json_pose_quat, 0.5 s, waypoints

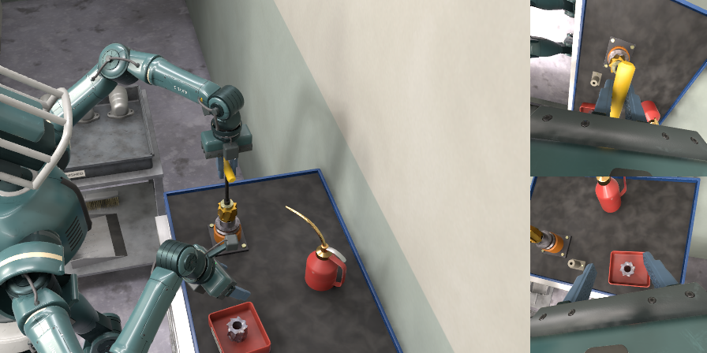R 447 -273 206, 55 23 -80, 38 -92 0, 75. L 499 23 244, -1 0 -100, 100 7 -1, 19. Base. Camera 262 -1141 1366, 20 69 -69, 97 -25 3
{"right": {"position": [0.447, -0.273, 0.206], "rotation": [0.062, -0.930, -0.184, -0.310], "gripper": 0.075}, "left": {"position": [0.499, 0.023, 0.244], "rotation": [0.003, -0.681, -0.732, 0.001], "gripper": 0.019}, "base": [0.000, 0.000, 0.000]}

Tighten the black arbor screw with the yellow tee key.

{"left": {"position": [0.498, 0.022, 0.247], "gripper": 0.000}}
